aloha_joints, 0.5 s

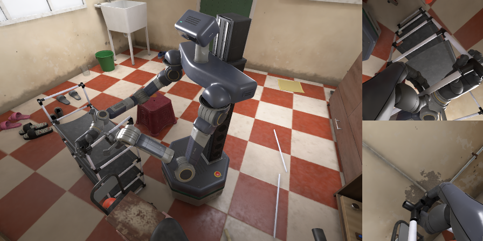R joints 26 50 -63 65 112 -29 19, 643 34 707, -3 99 -12, 100 2 -8, 6, tips 14 35 123, 24 55 125, 6 57 124, -10 43 56, -22 42 51. L joints 17 39 -35 99 55 -87 159, 532 -17 731, 47 -88 -7, 12 -1 99, 7, tips 15 -34 124, 24 -55 125, 6 -57 125, -10 -43 56, -22 -42 51. Torso joints 281. Base. Camera 467 693 1392, -32 -67 -67, -90 43 1
[0.299, 0.681, -0.604, 1.723, 0.958, -1.516, 2.781, 0.08, 0.015, -0.034, 0.124, 0.024, -0.055, 0.125, 0.006, -0.057, 0.125, -0.010, -0.043, 0.056, -0.022, -0.042, 0.051, 0.457, 0.871, -1.098, 1.126, 1.952, -0.503, 0.335, 0.06, 0.014, 0.035, 0.123, 0.024, 0.055, 0.125, 0.006, 0.057, 0.124, -0.010, 0.043, 0.056, -0.022, 0.042, 0.051, 0.281, 0.000, 0.000, 0.000]

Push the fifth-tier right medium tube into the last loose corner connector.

[0.307, 0.677, -0.600, 1.713, 0.971, -1.512, 2.747, 0.00, 0.018, -0.053, 0.117, 0.021, -0.044, 0.120, 0.006, -0.052, 0.123, -0.010, -0.043, 0.056, -0.021, -0.041, 0.051, 0.457, 0.872, -1.099, 1.127, 1.951, -0.502, 0.337, 0.00, 0.017, 0.057, 0.115, 0.020, 0.040, 0.118, 0.006, 0.048, 0.119, -0.011, 0.043, 0.056, -0.021, 0.042, 0.051, 0.282, 0.000, 0.000, 0.000]
